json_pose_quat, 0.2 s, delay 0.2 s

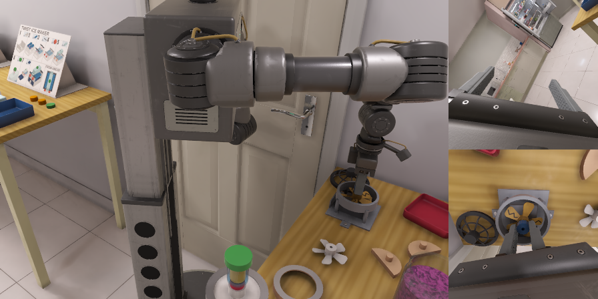R 480 -39 85, -1 0 -100, -26 -97 0, 24. L -280 237 212, -87 -50 -2, -15 30 -94, 110. Base. Camera 168 -881 679, -6 86 -51, 100 8 1
{"right": {"position": [0.480, -0.039, 0.085], "rotation": [0.001, 0.991, -0.132, -0.003], "gripper": 0.024}, "left": {"position": [-0.280, 0.237, 0.212], "rotation": [0.448, -0.246, -0.671, 0.537], "gripper": 0.110}, "base": [0.000, 0.000, 0.000]}

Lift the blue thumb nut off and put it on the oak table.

{"right": {"position": [0.481, -0.038, 0.087], "rotation": [-0.002, 0.939, 0.343, -0.002], "gripper": 0.000}}
